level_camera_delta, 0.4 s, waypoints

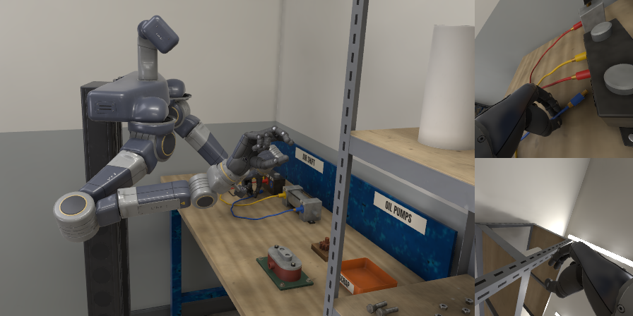R 118 278 1042, 78 -19 -59, 17 -85 50, 26, tips 15 27 124, 24 68 125, 7 68 125, -10 40 66, -21 39 60. L 91 730 1959, 0 100 1, 74 0 -67, 8, tips 15 -33 124, 24 -57 125, 6 -56 125, -10 -41 66, -21 -39 60. Base. Camera 745, 1 28 96, 100 -3 0

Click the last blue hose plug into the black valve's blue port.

R500500500500500500499t500501500m500499500r500500500l500500500 L500500499500500500492t500492499i500508499m500507500r500500499l500500500
